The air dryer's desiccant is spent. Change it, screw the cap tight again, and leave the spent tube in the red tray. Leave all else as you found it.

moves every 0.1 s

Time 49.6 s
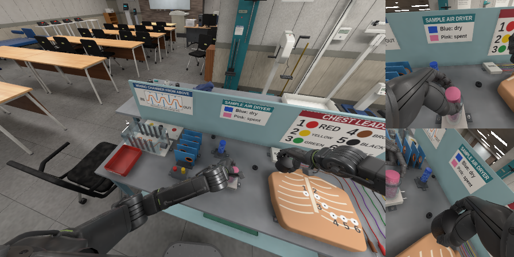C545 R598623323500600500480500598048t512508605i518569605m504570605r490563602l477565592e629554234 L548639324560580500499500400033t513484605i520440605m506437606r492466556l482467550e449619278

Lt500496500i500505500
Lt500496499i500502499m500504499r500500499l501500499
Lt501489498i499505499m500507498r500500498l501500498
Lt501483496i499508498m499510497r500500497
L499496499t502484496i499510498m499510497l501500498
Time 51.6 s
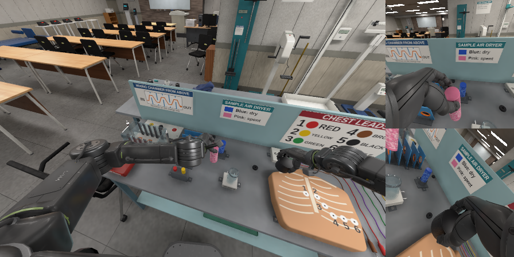C545 R598623322500600500480500598048t512508605i518569605m504570605r490563602l477565592e629554234 L520607335560579513519501402028t512481604i520442605m505440605r492465547l482465543e422582306

L426499525499485500500e443470484
L426499522499485500500e445481476
L426500520500485500500e449486471
L425500518500485500500e453487468
L425500516500486500500e455486465
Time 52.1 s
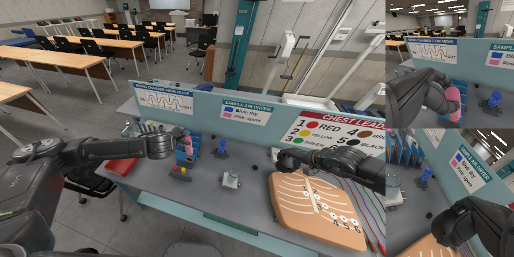C545 R598623322500600500480500598048t512508605i518569605m504570605r490563602l477565592e629554234 L494607344557579522536500407028t512481604i520442605m505440605r491464547l482465543e401573297

L425500514500486500500e457485463
L425500512500486500500e460484461
L424501510500486500500
L424501509500486501500
R499499499 L424501507500486501500
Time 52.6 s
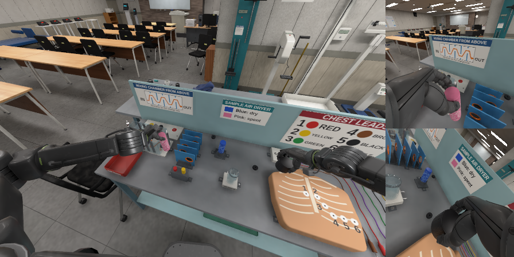C545 R598623322500600500480500598048t512508605i518569605m504570605r490563602l477565592e629554234 L462608351551579533555500416028t512481604i520442605m505440605r491464547l482465543e385568282

L424501506500486501500
L424503505500486500500
L424505504500486500500
L426512503500486500500
L428520501500486500500
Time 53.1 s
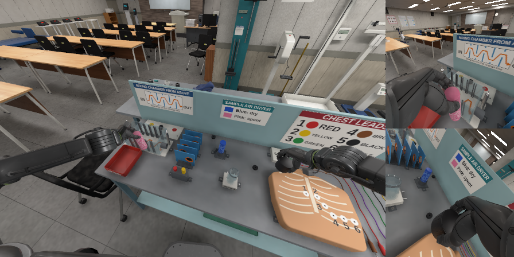C545 R598623323500600500480500598048t512508605i518569605m504570605r490563602l477565592e629554234 L433610354544579542569500428028t512481604i520442605m505440605r491464547l482465543e376562267

L432530499500487500500
L437538497500488501500
L446541496500489501500
L455540495500490501500
L467532495
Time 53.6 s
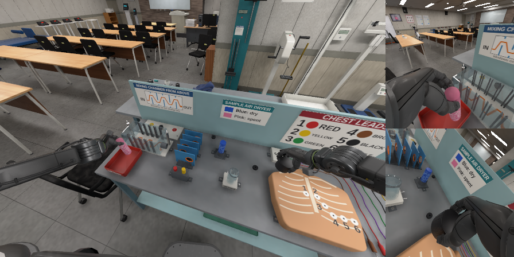C545 R598623323500600500480500598048t512508605i518569605m504570605r490563602l477565592e630554234 L409624354537579548580500440028t512481604i520442605m505440605r491464547l482465543e374561260

L478523496500495500500
L488513497
L494506498
hold
hold
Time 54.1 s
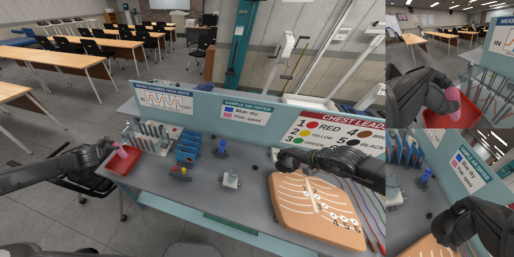C545 R598623323500600500480500598048t512508605i518569605m504570605r490563602l477565592e630554234 L403630353535579550582500443028t512481604i520442605m505440605r491464547l482465543e374562259

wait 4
L501499499
Lt503482495
hold
hold
L500503499500500501500
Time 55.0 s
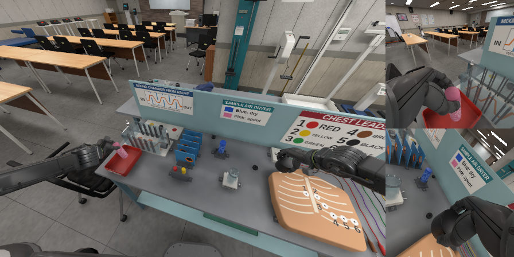C545 R598623323500600500480500598048t512508605i518569605m504570605r490563602l477565592e630554234 L404630353535579550582500443027t513481604i520441605m505440605r491464547l482465543e374562260

L500508499
L499518499498500502500
L497527499497500503500
Rt501526495r500499500 L497531499496500504500
L497531499
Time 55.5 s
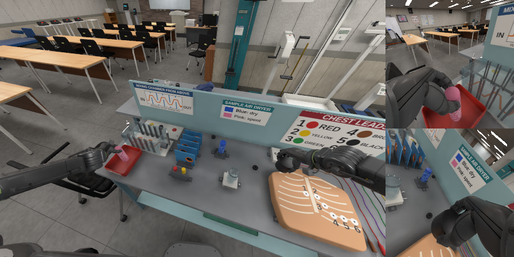C545 R598623323500600500480500598048t512509605i518569605m504570605r490563602l477565592e630554234 L403637353533582548582501443027t513481604i520441605m505440605r491464547l482465543e375565262

L498524499
L499517498499500501500e504507508
L500509498e503503507
hold
L500501499
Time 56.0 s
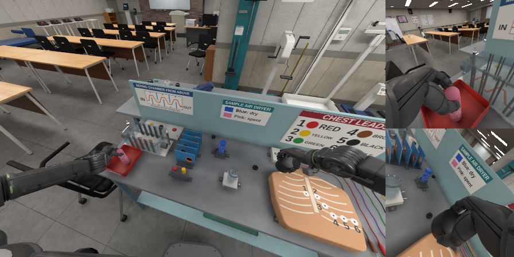C545 R598623323500600500480500598048t512509605i518569605m504570606r489563602l477565592e630554234 L403644353531583546582501443027t513481604i520441605m505440605r491464547l482465543e376568265

hold
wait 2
Lt500491498i500506499m500503499
Lt499500500i500501500m500501500
Lt500501500i500499500m500499500
Lt500501500i499498500m500498500
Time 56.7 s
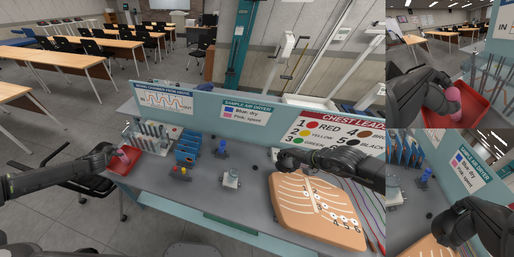C545 R598623323500600500480500598048t512509605i518569605m504570606r489563602l477565592e629554234 L402644353531583546582501443030t513483604i520441605m505440605r491464547l482465543e376568265

Lt500501500i500497500m500497500
Lt500502500i500497500m500497500
Lt500508500i500492500m500492500r500500502l500500501
Lt500511500i500489500m500489500r500501503l501502503
Lr500502506l500502504
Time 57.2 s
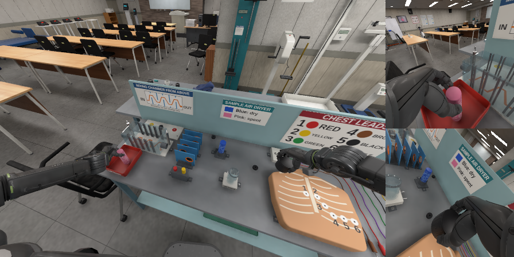C545 R598623323500600500480500598048t512509605i518569605m504570606r489563602l477565592e630554234 L402644353531583546582501443046t513490605i520431605m506431605r491465549l482466544e377568265

Ll500501502
Lt499502500r500500503l500500501
Lr500500502l501500501
L500497499
L499493498r500500502l500500501
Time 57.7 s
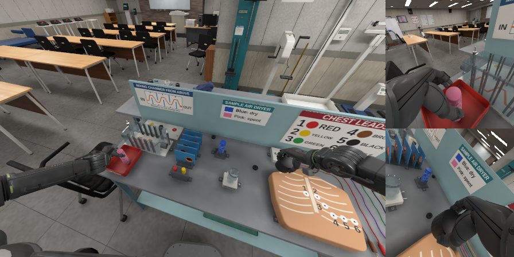C545 R598623323500600500480500598048t512509605i518569605m504570606r489563602l477565592e630554234 L402644353531583546582501443056t512495605i520427605m506426605r491466554l482467548e376568265

L498483497l500500501
L497471495l500500501
L501458495l500500501
L507447497501501500500l500500501
L521448503501504499500
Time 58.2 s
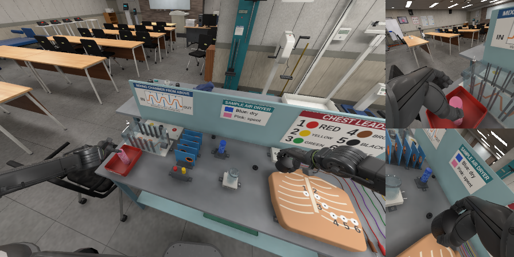C545 R598623323500600500480500598048t512509605i518569605m504570606r489563602l477565592e630554234 L403630352531583547582501443056t512495605i520427605m506426605r491466555l482467549e374562261

L538459512502507498500l501500501
L553472520503509497500
L561482524503510496500
L565487525504510496500
L567490523504511496500e519517538
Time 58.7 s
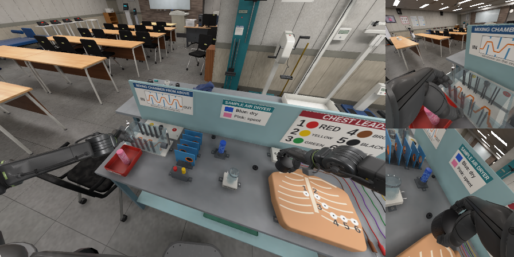C545 R598623323500600500480500598048t512509605i518569605m504570606r489563602l477565592e629554234 L424621360540580545575500434056t512495605i520427605m506426605r491466556l482467550e377564267

L569491520503512497500e521517538
L570492517503513497500e523515538
L571493513502514498500e525515537
L571495510502514498500e527514536
L572496507502515498500e529513535
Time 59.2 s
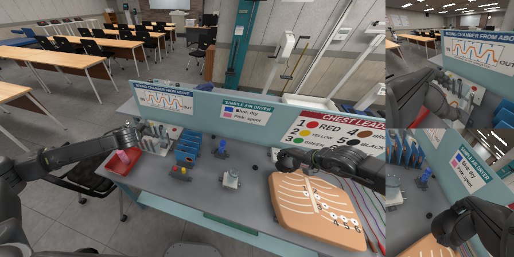C545 R598623323500600500480500598048t512509605i518569605m504570606r489563602l477565592e629554234 L449618366549577541564500423056t512495605i520427605m506426605r491466556l482467550e386570282

L572497504501515498500
L572498502501516499500
L571499500501516499500
L572499498501516499500e537512530
L572500497501516499500e539509530
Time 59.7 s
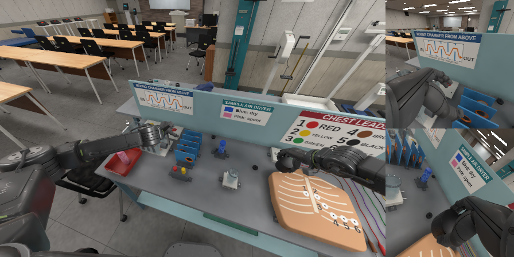C545 R598623322500600500480500598048t512509605i518569605m504570606r489563602l477565592e629554234 L480618367558576529544501410056t512495605i520427605m506426605r491466556l482467550e398576294

L572500497500516499500e542508529
L572500497500516499500e544506528
L572501498500516499500e547506526
L572504498501515499500e550507524
L570510499501514499500e552509520
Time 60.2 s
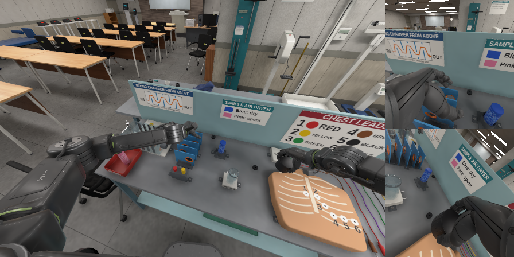C545 R598623322500600500480500598048t512509605i518569605m504570606r489563602l477565592e629554234 L509619366563576516524500403056t512495605i520427605m506426605r491466556l482467550e415578305

L567517500501512499500e554512516
L561523501500509499500e554514511
L551528502500506500500e550515507
L538526502
L525521501
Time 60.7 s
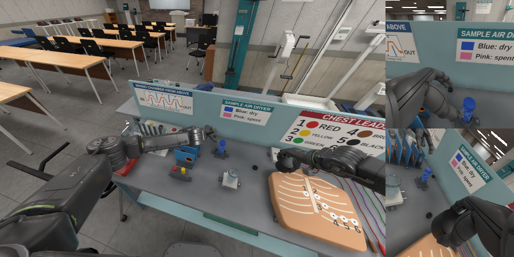C545 R597623322500600500480500598048t512509605i518569605m504570606r489563602l477565592e629554234 L530628366565575509514500401056t512495605i520427605m506426605r491466556l482467550e434583309

L514514500
L506508500
hold
hold
hold
hold
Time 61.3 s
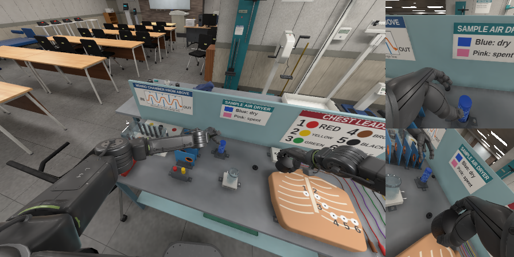C545 R598623322500600500480500598048t512509605i518569605m504570606r489563602l477565592e629554234 L533631366565575510514500401056t512495605i520427605m506426605r491466556l482467550e439586309

L499499499
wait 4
L498499499
hold
hold
L501502499t500498500i500501500m500501500
L504506499t501492500i500504500m500504500r500500499l500500499
L510514499t500498500i500501500m500501500r500501500l500500501
L515520500t500492500i500505500m500505500r500500499l500500499
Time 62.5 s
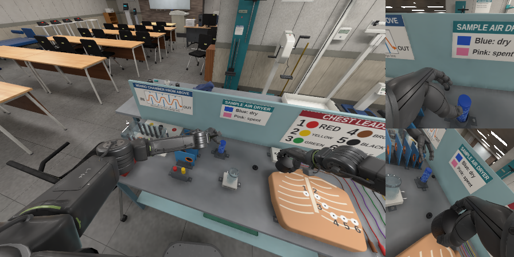C545 R598623322500600500480500598048t512509605i518569605m504570606r489563602l477565592e629554234 L534633367565575510514500401049t513491605i520429605m506429605r491466555l482467550e441587308

L519524501500500499500t500502500i500499500m500499500r500500501l500500501
L520526501m500499500
L516522500
L512516500e520505496
L506509499r500500499
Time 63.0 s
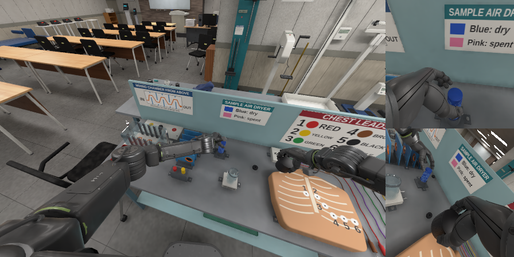C545 R597623322500600500480500598048t512509605i518569605m504570606r489563602l477565592e629554234 L541642367566575509514500401051t513492605i520429605m506428605r491466556l482467550e450591306

hold
L500501499
hold
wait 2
Lt500495500i500505500m500505500
hold
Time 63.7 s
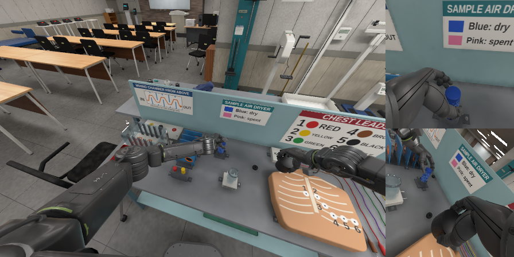C545 R597623322500600500480500598048t512509605i518569605m504570606r489563602l477565592e629554234 L542643367566575509514500401051t513492605i520429605m506428605r492466555l482467550e451591306

Li500505500m500505500
Lt500496500i500505500m500505500
Lt500496500i500505500m500505500
Lt500496500i500505500m500505500
Lt500496500i500505500m500505500
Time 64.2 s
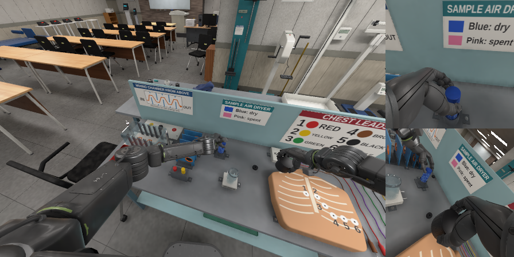C545 R597623322500600500480500598048t512509605i518569605m504570606r489563602l477565592e629554234 L542643367566575509514500401034t513485605i520438605m505438605r492466555l482467550e451591306

Lt500496500i500505500m500505500
Lt500495500i500505500m500505500
Lt500497499i500501499m500502499
Lt500489498i500504499m500504498r500500499l500500498
Lt501482496i499507498m499507497r500500497l501500498
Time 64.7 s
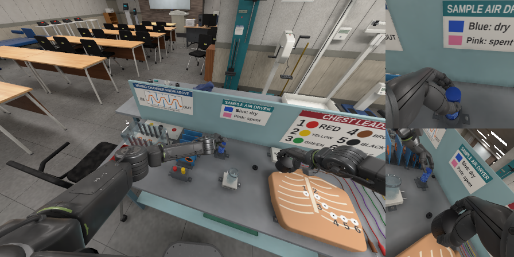C545 R597623322500600500480500598048t512509605i518569605m504570606r489563602l477565592e629554234 L542643367566575509514500401029t513483605i520441605m506441605r492466555l482467549e451591306

L499496499t501481495i499508498m499508497l501500498
L499492499i499510498m500510497r500500498l501500498
L499482499m500510497r500500498l501500498
L499470499r500500498l500500498
L499457495500501500500r500500498l500500498e489480511
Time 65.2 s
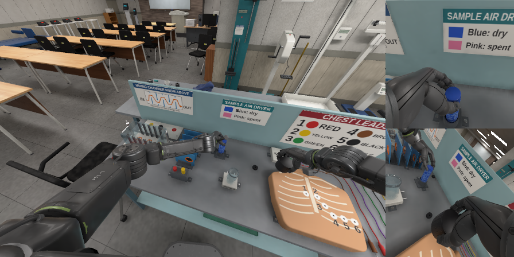C545 R597623322500600500480500598048t512509605i518569605m504570606r489563602l477565592e629554234 L542639367566575510514500401028t513482604i520442605m505441605r492466551l483467547e450590307

L500448488500502500500e485476512
L502444477500504500500t502481495r500500498l500499498e483475512
L503444465500505500500e482478509
L505450452500506500500e483484506
L506460441500507500500r500499499l500499499e487489504
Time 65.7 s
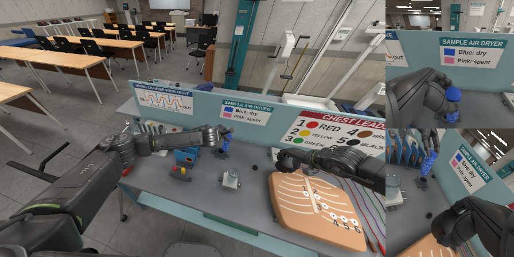C545 R597623322500600500480500598048t512509605i518569605m504570606r489563602l477565592e629554234 L543617356566575506509500400028t513482604i520442605m505442605r492467549l482466544e444582311

L507472434500507500500e491496501
L508484430500507500500e496502499
L507493432500506500500e500508497
L507498438500505500500r500499499l500500499e503511496
L505501449500504500500e505510496
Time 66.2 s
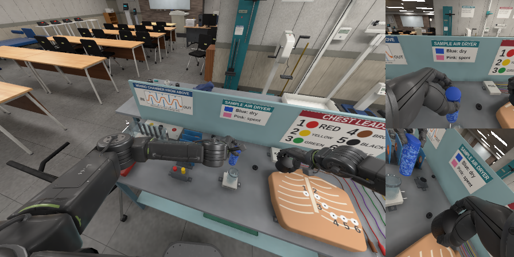C545 R597623322500600500480500598048t512509605i518569605m504570606r489563602l477565592e629554234 L546612331566575502502501400028t513482604i520442605m505442605r492465548l482465543e442582311

L504501463500503499500
L502501476
hold
L500499493499501500500
L499499497
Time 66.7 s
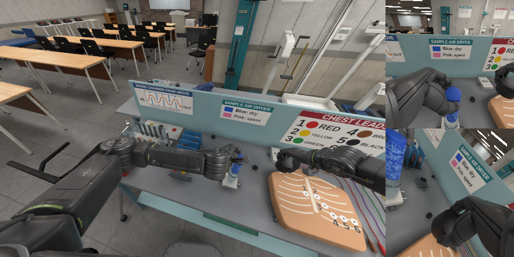C545 R597623322500600500480500598048t512509605i518569605m504570606r489563602l477565592e629554234 L547613324566575500499500400028t513482604i520442605m505442605r492465547l481465543e443585310

hold
hold
L499503499500500501500
L499508500t503481495m500509497r499499499
L499513500500500502500
L499518500
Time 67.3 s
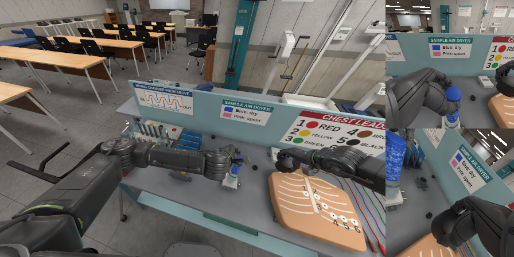C545 R597623322500600500480500598048t512509605i518569605m504570606r489563602l477565592e629554234 L547614324566575500499500400028t513482604i520442605m505442605r491464547l481465543e443585309

L499524499
L499531499e500514493
L499538499e500516491
L499543499e501518490
L498542499e501518489
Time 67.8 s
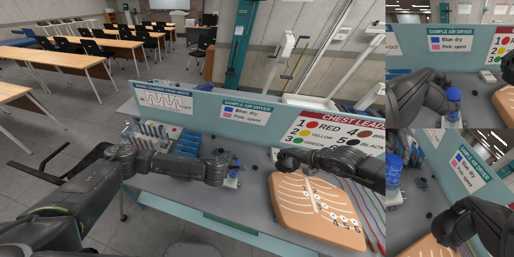C545 R597623322500600500480500598048t512509605i518569605m504570606r489563602l477565592e629554234 L548627324565576499499500400028t513482604i520442605m506442605r491464547l481465543e443591306

L498537499e501517490
L498528499e501512492
L498519499
L499510499
hold
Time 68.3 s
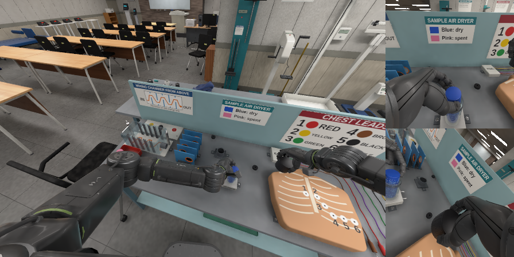C545 R597623322500600500480500598048t512509605i518569605m504570606r489563602l477565592e629554234 L547638324565576499499500400028t514482604i520442605m506442605r491464547l481465543e444596303

L499501499
hold
hold
Rt500525495i500487499m500491498r501498500 L499500499t501491498i499505499m500504499
Lt499500500i500501500m499500500
Lt500501500i500499500m500499500
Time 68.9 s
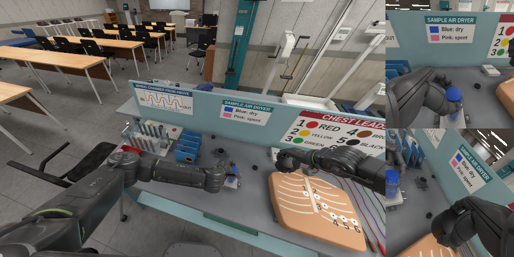C545 R597623323500600500480500598048t512509604i518569605m503570605r490563603l477565592e629554234 L548639324565576500499500400030t513484605i520441606m506441605r491464547l481465543e444596303

Lt500501500i500498500m500498500
Lt500501500i500497500m500497500
Lt500502500i500497500m500496500
Lt500507500i500491500m500489501r500501503l500501503
Lt500512500i500487500m499481501
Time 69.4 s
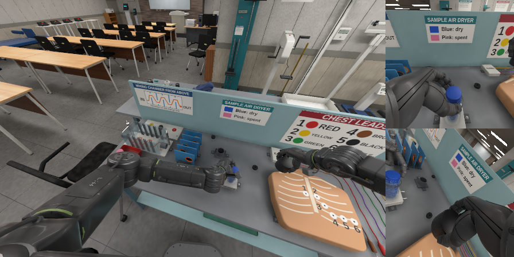C545 R597623323500600500480500598048t512509604i519569606m503570605r490563603l477565592e629554234 L548639324565576499499500400037t513487605i521436606m506439604r491464547l481466543e444596303

Lt500513500i500486500m499477500r500502506l501501505
Lt499508500m499488500r500501503l501500503
Lm500499500l500500502
Li499499500r500500502l500500501
L498497499m500503500l500500501
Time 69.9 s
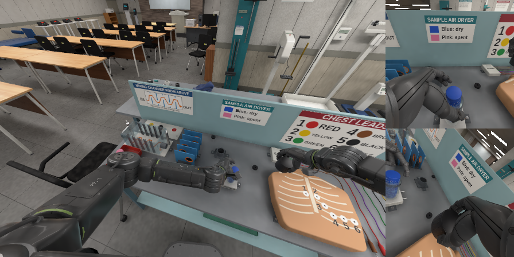C545 R597623322500600500480500598048t512509604i519569606m503570605r490563603l477565592e629554234 L548639324565576499499500400065t512499605i520422606m505421605r491466553l481467548e444596303

Rt502525495i499486498 L497493499l501500501
L494484499r500500502l501500501
L491473499
L483464500e483482510
L471460502l500501501e473477510
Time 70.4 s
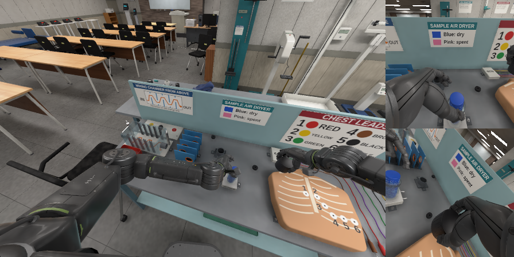C545 R597623323500600500480500598048t512509604i519569605m503570605r490563603l477565592e629554234 L545632324565576500499500400064t512499605i520422606m505422605r491466555l482467549e441593305

R496499499 L457462505500499501500e460475508
R492499499 L445469508500498501500e449476502
R483499499 L437477510500497501500e443478495
R473499499 L433482511500496502500e439479489
R460500500 L431484511500496502500e438477484
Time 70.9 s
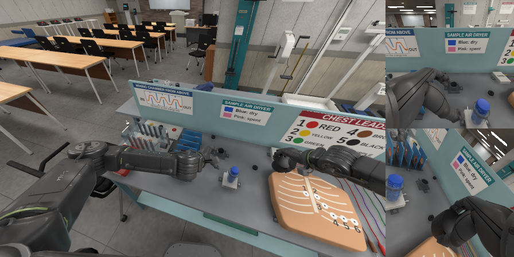C545 R592623323500600500480500598048t512509604i519569605m503570605r490563603l477565592e629554236 L523620328563577502503500400064t512499605i520422606m505422605r491466555l482468550e422584305

R448501500 L430484511500496502500e439474480
R438501500 L431485511500497502500e440471476
R433501500 L431485511500497502500
R430501500 L436486510500497502500
R429501500 L443487509500497502500
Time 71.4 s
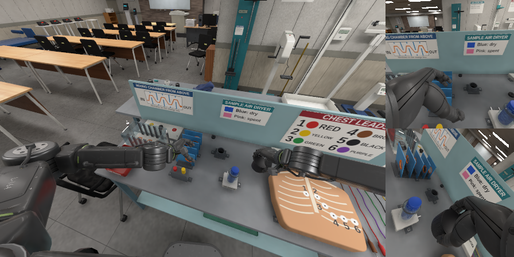C545 R572624323500600500480501598048t512509604i519569605m503570605r490563603l477565592e627553251 L500615333562579505507500400064t512499605i520422606m505422605r491466555l482468550e399574296

R432503500 L454490507
R438507500501499501500 L467492505500498501500
R451514500 L479495503
R469523499e480513533
R485527499
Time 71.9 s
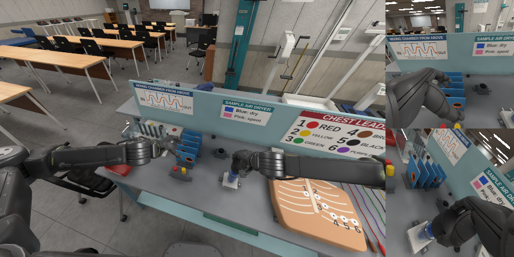C545 R549629324500600500480500598048t512509604i519569605m503570605r490563603l477565592e619556270 L487612335561579506509500400064t512499605i520422606m505422605r491466555l482468550e390569288

R495526498
R499521498
R500516498
R500511499
hold
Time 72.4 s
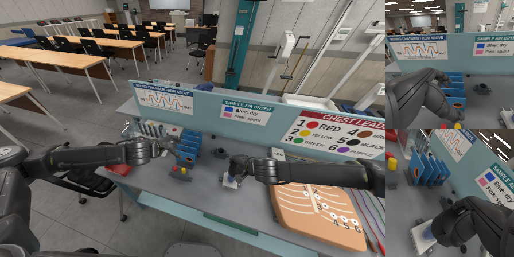C545 R549636324500600500480500598048t512509604i519569605m503570605r490563603l477565592e617560273 L486612335560580506509500400064t512499605i520422606m505422605r491466555l482468550e390569288

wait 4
Rt503526495i498486498
L500500499
hold
hold
R499500500500508500500
R499500500500518500500
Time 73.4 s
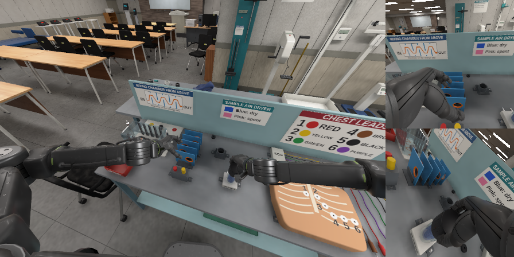C545 R549636324500600500483500599048t513509604i518569605m503569605r490563603l477565592e617561273 L486612335560580506509500400064t512499605i520422606m505422605r491466555l482468550e390569288

R500501500500537500500
R498501500499553500500e468507538
R497502499499562500500e445472563
R498501499500564500500e424441574 Le500500500
R501500500501565498500t504525496r501496499e412430569 L499500500
